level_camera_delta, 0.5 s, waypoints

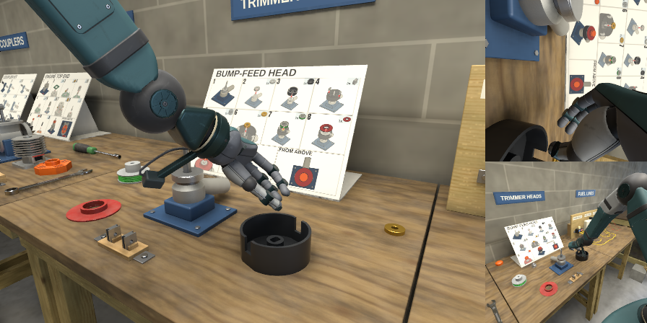R 48 196 453, 67 73 -17, 24 1 97, 23, tips 15 28 124, 21 66 125, 4 67 125. Base. Camera 263, -1 29 96, 100 2 0

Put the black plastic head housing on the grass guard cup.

R500513499501501500492t500504500i500496500m500496500
